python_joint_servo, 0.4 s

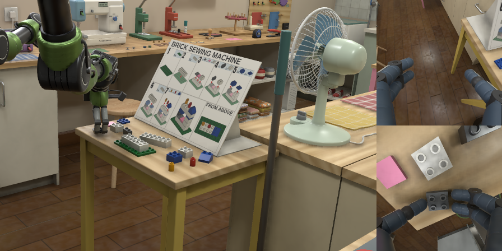R joints -45 15 71 18 -52 151, 440 174 782, -2 -3 -100, -38 -92 3, 34, tips 0 -26 129, 12 25 131, -12 25 131. L joints 44 7 91 55 -107 21, 538 421 905, 74 -14 -66, -29 -95 -13, 83, tips 0 51 145, 12 -49 147, -12 -49 147. Torso joints 678. Base. Camera -342 -1149 1323, 62 72 -32, 77 -64 6
right.servo_j([-0.786, 0.263, 1.244, 0.309, -0.902, 2.632])
right.gripper.move(0.034)
right.move_thumb(0.000, -0.026, 0.129)
right.move_index(0.012, 0.025, 0.131)
right.move_middle(-0.012, 0.025, 0.131)
left.servo_j([0.762, 0.128, 1.580, 0.953, -1.870, 0.361])
left.gripper.move(0.083)
left.move_thumb(0.000, 0.051, 0.145)
left.move_index(0.012, -0.049, 0.147)
left.move_middle(-0.012, -0.049, 0.147)
torso.move(0.678)
base.move(0.000, 0.000, 0.000)

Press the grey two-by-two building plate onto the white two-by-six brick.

right.servo_j([-0.786, 0.263, 1.241, 0.310, -0.902, 2.632])
right.gripper.move(0.009)
right.move_thumb(0.000, -0.019, 0.127)
right.move_index(0.012, 0.020, 0.130)
right.move_middle(-0.012, 0.019, 0.129)
left.servo_j([0.761, 0.129, 1.579, 0.953, -1.869, 0.360])
left.gripper.move(0.084)
left.move_index(0.012, -0.050, 0.147)
left.move_middle(-0.012, -0.050, 0.147)
